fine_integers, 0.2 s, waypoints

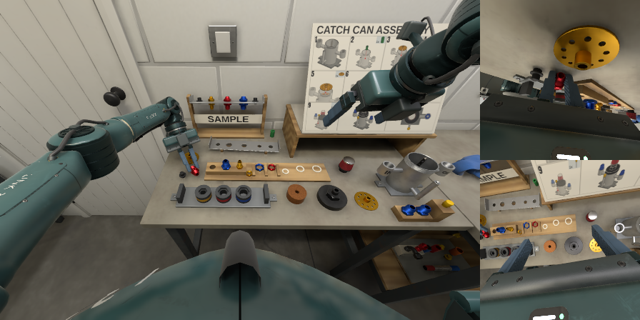R 441 -249 260, 49 5 -87, 9 -100 0, 110. L 522 165 16, -55 -34 -76, 54 -84 -1, 17. Base. Head 0 46. Camera 110 0 472, 70 0 -72, 0 -100 0
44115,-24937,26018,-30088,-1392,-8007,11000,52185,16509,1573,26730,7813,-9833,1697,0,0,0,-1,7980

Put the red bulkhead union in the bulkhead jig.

44114,-24935,26019,-30088,-1392,-8007,11000,52188,16503,3273,26787,7702,-9853,6,-23,0,1,-19,7972
